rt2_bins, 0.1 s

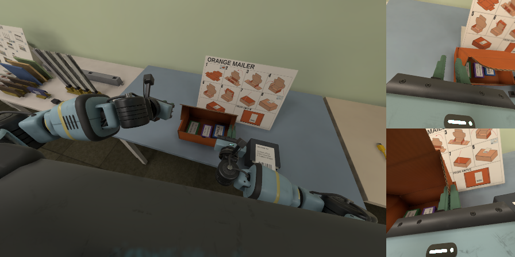R 517 -97 879, 99 -11 -10, -11 -99 -2, 2. L 520 181 971, 79 -10 -61, -19 -98 -8, 22. Base. Head 10 55. Camera 166 14 1340, 57 10 -82, 18 -98 0

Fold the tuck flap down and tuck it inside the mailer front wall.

0 128 128 128 128 128 128 254 135 128 137 141 136 109 203 128 128 128 128 128
